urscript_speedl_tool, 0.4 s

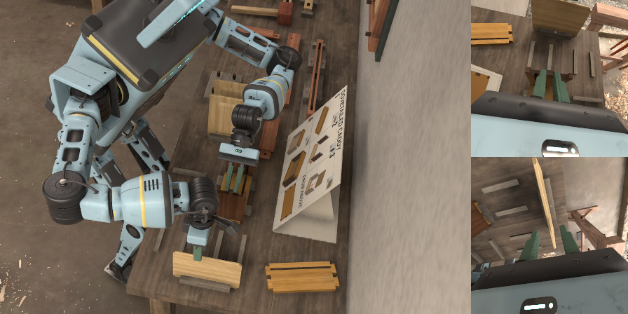R -1 1238 858, -1 100 -1, -16 -1 -99, 40. L 83 1257 1086, -16 67 -72, -97 2 24, 14. Base. Camera 1391, 5 72 69, 100 -7 0

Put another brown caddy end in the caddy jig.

speedl(in_tool([0.000, 0.000, 0.000, 0.00, 0.00, 0.00]), a=5) # right
rq_move(161) # right
speedl(in_tool([0.006, 0.000, -0.016, 0.02, 0.09, 0.01]), a=5) # left
rq_move(194) # left
set_base([0.000, 0.000, 0.000])
